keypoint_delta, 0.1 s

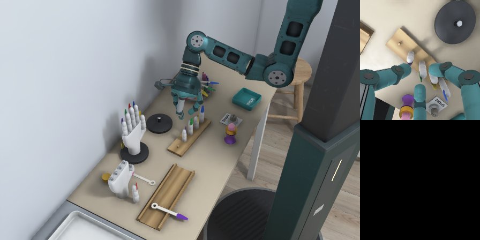R 11 860 945, -7 100 1, 33 1 94, 30, tips 0 -24 153, 21 12 153, -20 12 153. Base. Camera 997, 0 69 72, 100 0 0

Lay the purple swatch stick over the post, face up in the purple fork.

R482501446503500493510501500t500500500i500500500m500500500
